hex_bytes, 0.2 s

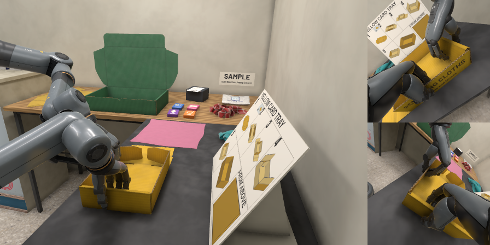R -193 416 536, -2 100 -8, 16 9 98, 31, tips 17 25 124, 26 72 125, 6 73 125, -15 70 121. L -242 407 669, -5 100 0, -98 -5 21, 0, tips 17 -38 123, 24 -52 124, 6 -52 123, -13 -51 120. Base. Camera 444, 0 35 93, 100 -1 0

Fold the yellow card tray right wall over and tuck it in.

8027E77FB7B08087FEB7B801824800800800800800800800804826802800800800800800800FFF800800800800800800800800800800800800800800800
